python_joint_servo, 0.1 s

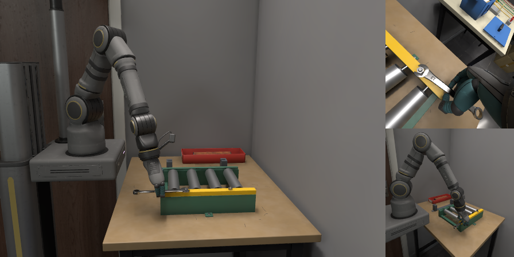R joints 26 22 -20 128 26 18 22, 334 -236 75, 16 45 -88, 10 -89 -44, 8, tips 15 23 90, 15 50 90, 5 36 62. Torso joints 579. Base. Camera 340 -1132 465, 9 97 -21, 100 -9 1
arm.servo_j([0.460, 0.389, -0.351, 2.229, 0.456, 0.312, 0.378])
arm.gripper.move(0.008)
arm.move_thumb(0.015, 0.023, 0.090)
arm.move_index(0.015, 0.050, 0.090)
arm.move_middle(0.005, 0.036, 0.062)
torso.move(0.579)
base.move(0.000, 0.000, 0.000)

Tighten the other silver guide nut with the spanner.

arm.servo_j([0.408, 0.383, -0.366, 2.265, 0.399, 0.189, 0.333])
arm.gripper.move(0.005)
arm.move_thumb(0.015, 0.022, 0.090)
arm.move_index(0.016, 0.044, 0.087)
